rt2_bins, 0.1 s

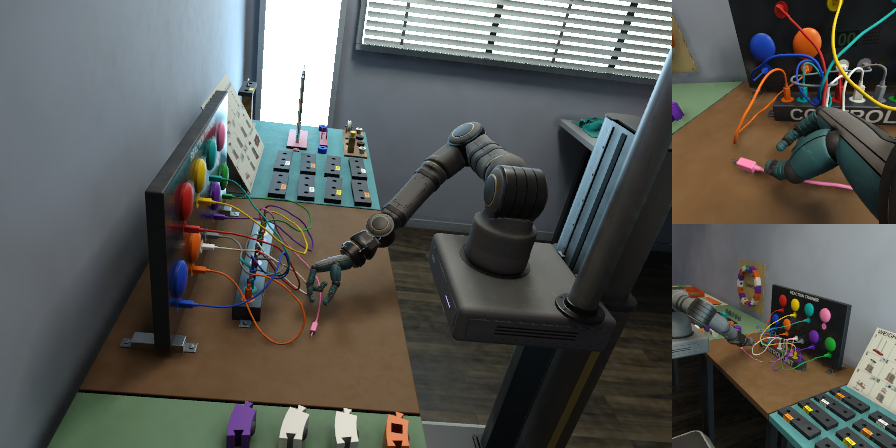R 425 23 44, 14 75 -64, 98 -18 0, 8, tips 13 24 105, 13 54 105, 5 36 63. Base. Camera 488 941 734, -7 -88 -48, -99 2 12

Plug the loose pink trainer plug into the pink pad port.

0 128 134 123 128 128 125 228 128 128 128 128 128 128 128 128 128 128 128 128
